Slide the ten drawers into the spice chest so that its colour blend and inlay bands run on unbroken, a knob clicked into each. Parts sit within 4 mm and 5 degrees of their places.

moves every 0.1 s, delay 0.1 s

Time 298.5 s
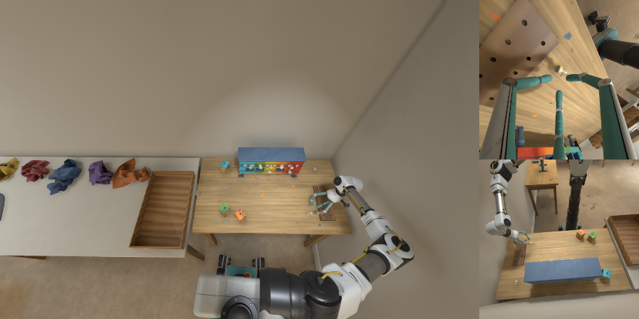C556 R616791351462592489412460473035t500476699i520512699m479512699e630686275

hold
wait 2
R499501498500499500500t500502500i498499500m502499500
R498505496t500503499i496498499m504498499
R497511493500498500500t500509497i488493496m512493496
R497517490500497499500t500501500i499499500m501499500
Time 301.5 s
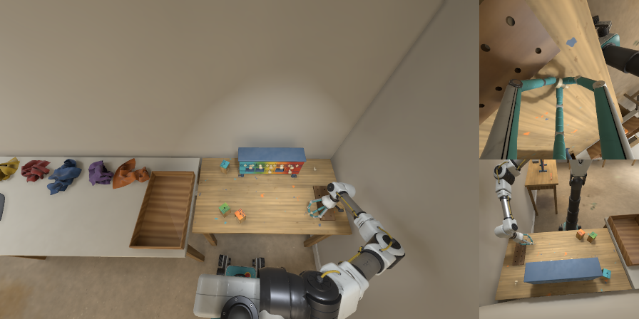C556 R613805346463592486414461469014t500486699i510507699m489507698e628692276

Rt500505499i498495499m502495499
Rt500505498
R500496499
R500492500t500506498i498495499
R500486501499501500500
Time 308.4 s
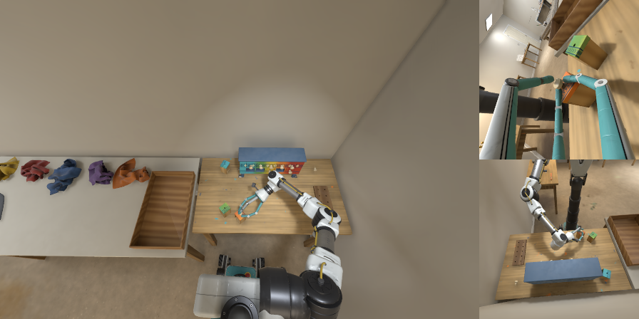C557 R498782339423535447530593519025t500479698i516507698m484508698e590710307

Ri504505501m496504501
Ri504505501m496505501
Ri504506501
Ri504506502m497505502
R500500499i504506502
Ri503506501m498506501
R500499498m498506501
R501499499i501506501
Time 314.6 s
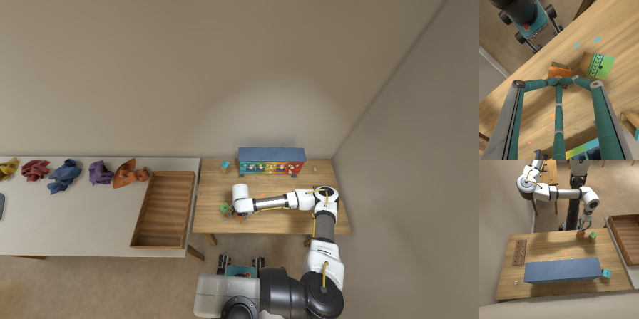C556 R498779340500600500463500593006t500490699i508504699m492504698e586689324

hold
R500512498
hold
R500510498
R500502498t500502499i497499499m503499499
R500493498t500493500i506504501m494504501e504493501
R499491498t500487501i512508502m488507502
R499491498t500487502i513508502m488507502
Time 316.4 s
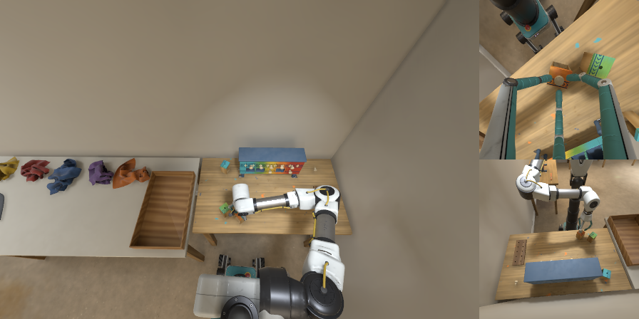C557 R499778339500600500462500593035t500476700i521512700m480511700e587688323

R499507500
hold
hold
R499500499
hold
hold
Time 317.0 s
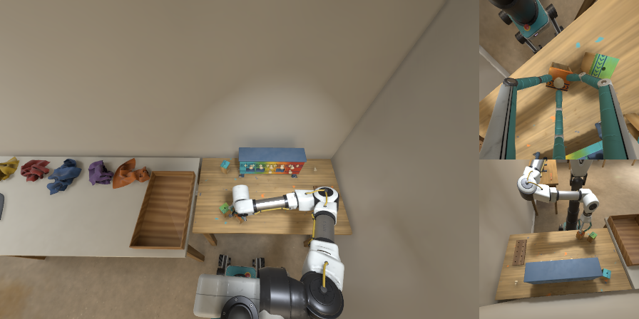C557 R499781339500600500462500593035t500476700i521512700m480511700e586689323

hold
Rt500503500i497498500m503499500
Rt500509500i492495500m508496500
Rt500512500i489493500m511494500
Rt500504499i494497498m505497498
Rt500510496i487493494m513492494
Rt500517493i478487490m522487490
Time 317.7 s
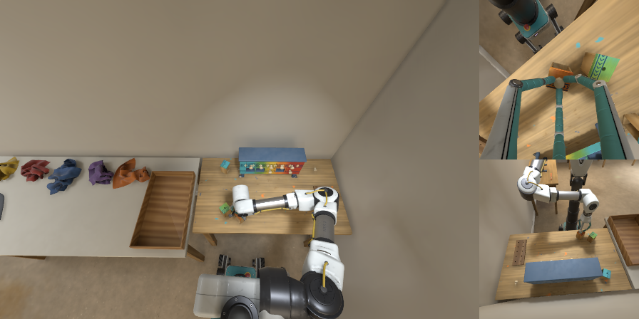C557 R499781339500600500462500593019t500484700i514508700m486508700e586689323

Rt500520492i475485489m526485489
hold
hold
hold
R499498499
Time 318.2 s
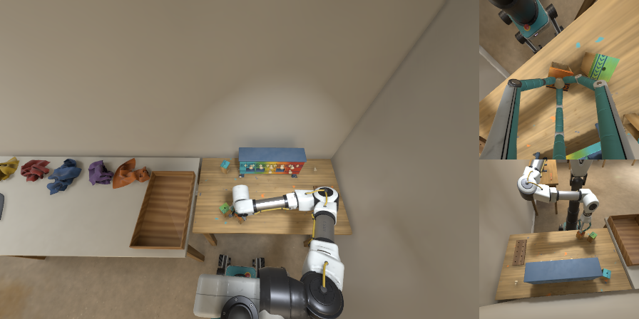C557 R499781339500600500462500593016t500486698i513508699m488508699e586689323

R499495499
R499490499501499499500
R502482501501496499500
R506474505500492500500
R514467512500484500500
R523464518500476500500m524484489
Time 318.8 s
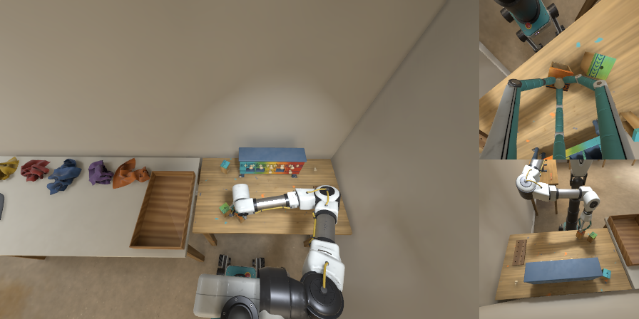C557 R500776340500600500458500591016t500486698i513508699m488508699e588686323

R533466525500465500500
R540469531499458500500e530461493
R544473534499453499500e531462490
R547476536500450499500e529466488
R548481534503448500500e529474484
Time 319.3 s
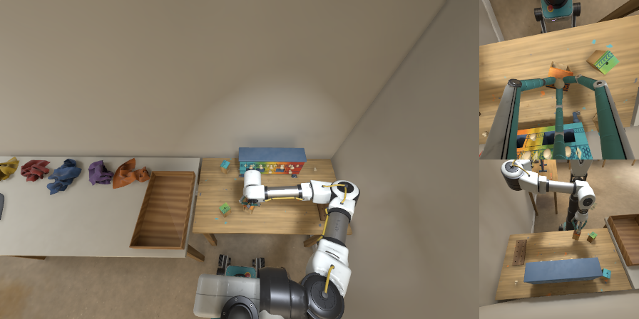C557 R514763351500600500420500559016t500486698i513508699m487508699e598672321

R549485532506447500500e533481478
R551490528512445500500e542487467
R553495525518442501500e550491455
R555501521526441501500e557498440
R557507517532441499500
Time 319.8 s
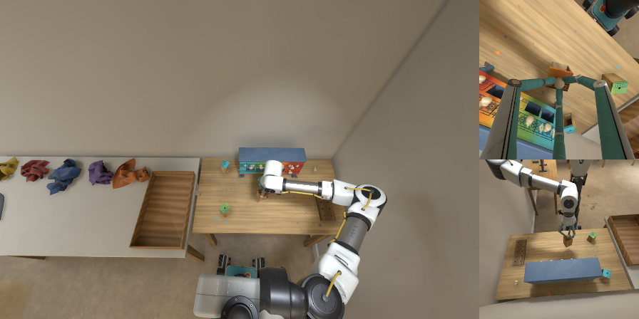C557 R535757365496599511401498484016t500486698i513508699m487508699e614663310

R557513516536443496500
R556518516538447493500
R550520514539453488500
R542521511539459485500
R529519504536467482500
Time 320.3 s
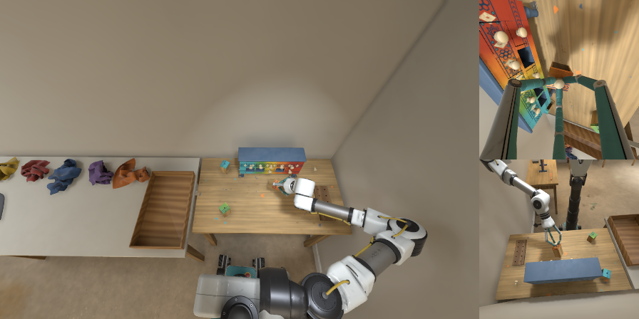C556 R558762377477585548444529422016t500486698i513508699m487508699e633667281

R517517498532474481500
R508514495529479480500
R502514493529481476500t500518494i476484489m524483488
R498513491531483471500
R494514489533486465500
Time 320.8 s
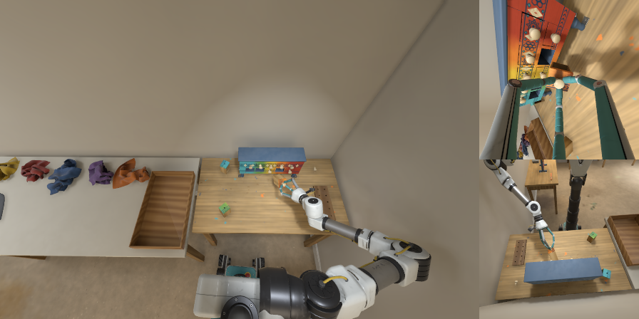C556 R567768379474563574491574434016t500486698i513508699m487508699e636679266

R489513488534489458500
R485513489534492451500
R483514491533496445500
R483515494530501443500
R484515498526505443500
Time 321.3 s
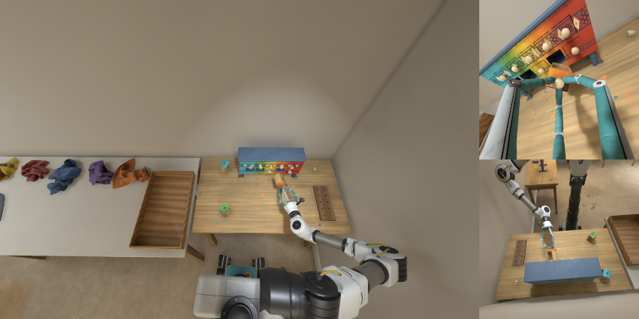C556 R565773377492532594554581477016t500485699i513507699m487507699e629697267

R487513502521507449500
R490510506515507458500
R494506508510506471500e471523515
R496503508505504483500
R499500507
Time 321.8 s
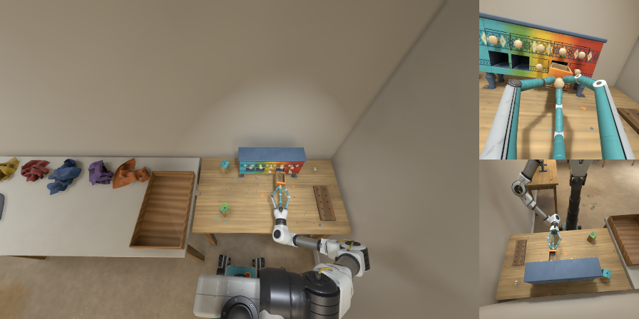C556 R561777378511502599594531489016t500485699i513507699m487507699e612717275

hold
hold
hold
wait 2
R499499499501500500500
hold
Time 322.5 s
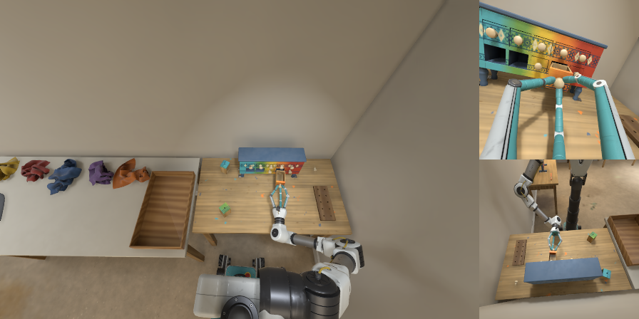C556 R562778380513499599596526487016t500485699i513507699m487507699e610719276

hold
hold
R498497502499501500500
R498497504499501501500
R498496506
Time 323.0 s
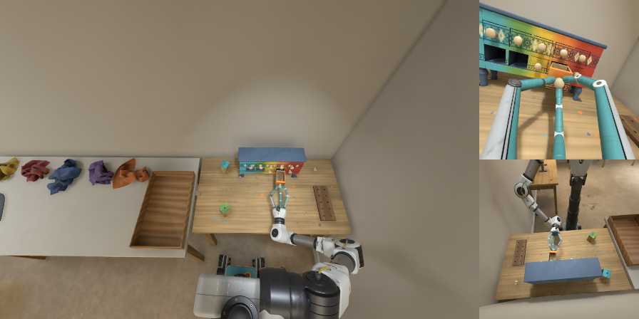C556 R562778380514499599596526487016t500485699i513507699m487507699e609719277

R498497506
R499498506
R499498506
R498499505
R496499503
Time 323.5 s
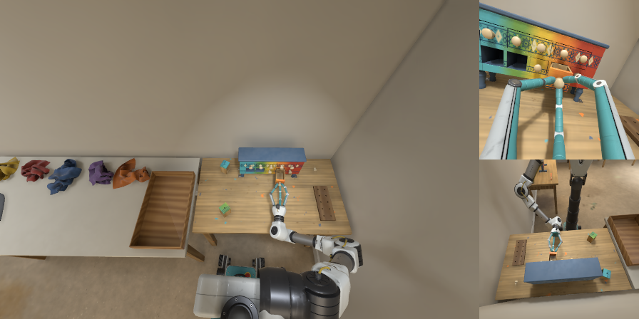C556 R561777383514500599595526486016t500485699i513507699m487507699e609719278

R496499502
R496498503
R499498504500499500500
R501498505500498500500
R502499504
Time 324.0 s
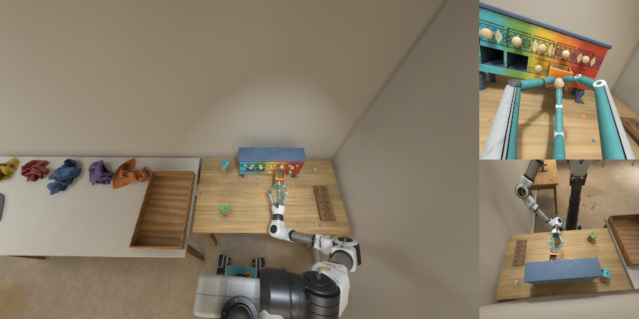C556 R560777385514500599595527487016t500485699i513507699m487507699e608719279

hold
R500499500500499499500
hold
hold
hold
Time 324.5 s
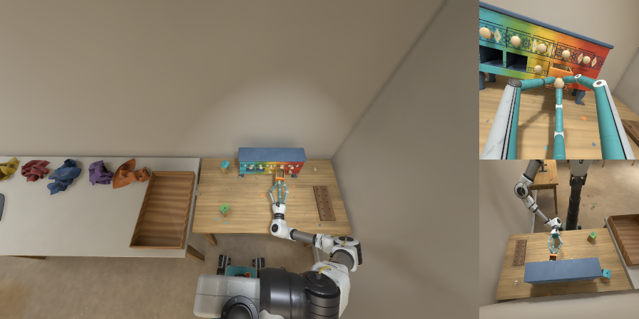C556 R561777386512500599596526488016t500485699i513507699m487507699e609718279

R502499504500497500500
R506499510500494500500
R509499520500493500500
R509500529500493500500
R506500535500495500500
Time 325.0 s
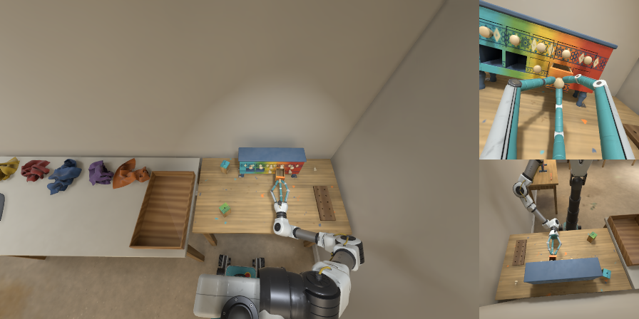C556 R563778389507500600596526493016t500485699i513507699m487507699e610716280

R503500537500497500500
R500499532i477484489
R500498525
R500498516
R499498510e497497508
